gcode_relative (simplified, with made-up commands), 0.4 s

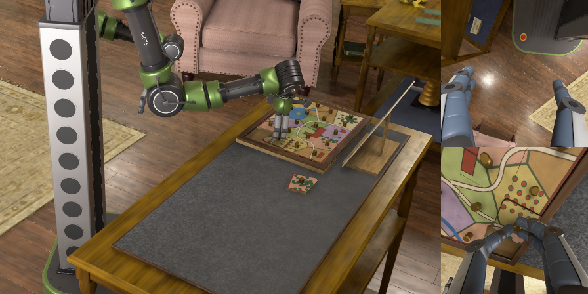R 515 -85 844, 0 0 -100, 3 -100 0, 3, tips 0 -9 145, 12 11 147, -12 11 146. L 128 221 739, 16 0 -99, -99 0 -16, 126, tips 0 75 145, 12 -74 147, -12 -74 147. Base. Camera 345 -1796 1826, 0 85 -52, 100 4 6

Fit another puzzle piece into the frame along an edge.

T1 G91 G1 X1.0 Y-0.1 Z-5.0 A0.0 B0.0 C0.0 S3.0
T1 M100 (thumb) 0.0 -2.4 0.3
T1 M100 (index) 0.0 0.9 -0.9
T1 M100 (middle) 0.0 1.8 -0.2
